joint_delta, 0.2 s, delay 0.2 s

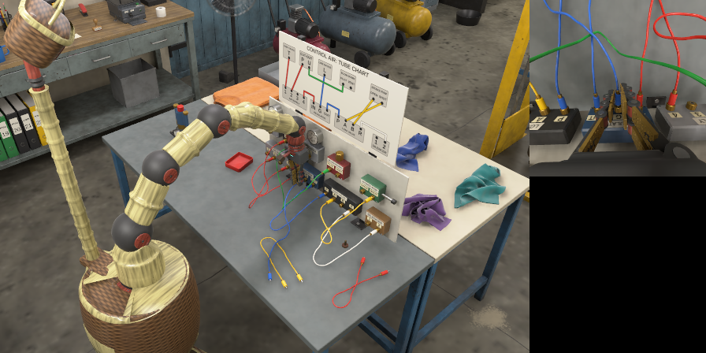R joints 9 37 22 62 -1 53 4, 773 -123 97, 9 -2 -100, 22 98 0, 11. Torso joints 169. Base. Camera -584 -1046 1394, 61 50 -61, 62 -78 -2

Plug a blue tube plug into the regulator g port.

R500511495486500500500489 B500500500
